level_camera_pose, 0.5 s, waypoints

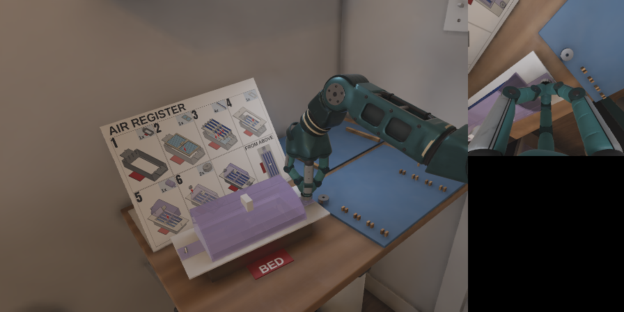R 110 442 598, -4 100 -2, 79 2 -62, 0, tips 0 -7 149, 6 3 150, -4 2 151. Base. Camera 525, -6 49 87, 99 12 0
R528610399496600498579502438000t500500500i500500500m500500500 B500500500

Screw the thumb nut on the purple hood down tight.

R528610399496600498595505531027t500516489i474485478m528484476
